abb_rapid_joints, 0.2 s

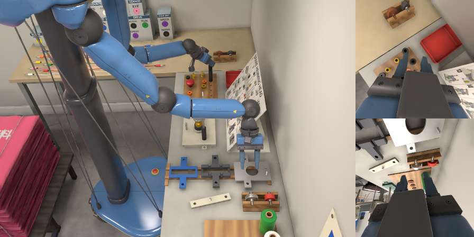R joints -2 27 57 -28 -86 -85, 592 -300 147, 0 -47 -88, 100 1 0, 44. L joints 20 -11 99 -20 -53 33, 448 414 136, 45 46 -77, 71 -70 0, 36. Torso joints 816. Base. Camera 453 -1087 1175, -10 71 -69, 99 6 -9
T_ROB_R: MoveAbsJ [-2.3,27.4,56.6,-28.1,-85.6,-85.4], vmax, fine, tool0;
T_ROB_R: g_MoveTo 43.7;
T_ROB_L: MoveAbsJ [19.8,-10.7,98.7,-20.3,-52.9,32.8], vmax, fine, tool0;
T_ROB_L: g_MoveTo 36.0;
Set_torso [815.6];
Set_base [0.0,0.0,0.0];

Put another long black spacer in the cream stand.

T_ROB_R: MoveAbsJ [-2.3,27.5,56.4,-28.1,-85.5,-85.4], vmax, fine, tool0;
T_ROB_R: g_MoveTo 44.2;
T_ROB_L: MoveAbsJ [19.9,-10.4,96.3,-20.8,-51.1,33.5], vmax, fine, tool0;
Set_base [0.2,0.0,0.0];
